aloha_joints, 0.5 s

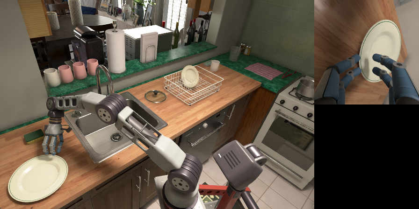R joints 39 56 58 33 82 -120, 896 -326 56, 17 55 -82, 26 78 57, 28, tips 18 -22 147, 18 22 147, -18 22 146, -18 -22 146. Torso joints 403. Base. Camera 572 455 920, -22 -77 -60, -97 23 7
[0.685, 0.973, 1.017, 0.569, 1.430, -2.094, 0.22, 0.018, -0.022, 0.147, 0.018, 0.022, 0.147, -0.018, 0.022, 0.146, -0.018, -0.022, 0.146, 0.403, 0.000, 0.000, 0.000]

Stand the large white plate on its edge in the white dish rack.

[0.670, 1.024, 0.985, 0.577, 1.404, -2.096, 0.22, 0.018, -0.022, 0.146, 0.018, 0.022, 0.146, -0.018, 0.022, 0.146, -0.018, -0.022, 0.146, 0.403, 0.000, 0.000, 0.000]
